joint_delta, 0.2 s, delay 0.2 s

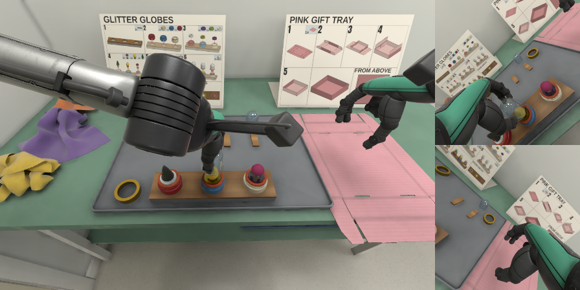R joints 144 90 -116 133 -101 71 -142, 453 -281 167, 0 0 -100, 99 13 0, 61, tips 15 9 124, 24 85 125, 6 85 126, -10 40 66, -21 39 59. L joints 137 33 -110 135 71 -72 98, 407 10 135, 2 1 -100, -99 16 -2, 35, tips 15 -20 124, 24 -71 125, 6 -70 125, -10 -43 56, -22 -42 51. Torso joints 175. Base. Head 0 35. Camera 180 0 416, 68 0 -74, 0 -100 0

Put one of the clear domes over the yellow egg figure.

R500499500500500500500501t500500500i500499500m500500500r500500499l500500500 L480497485497480508506485t501485497i499509498m500507498r500501500l500500500 B500500500 E499500
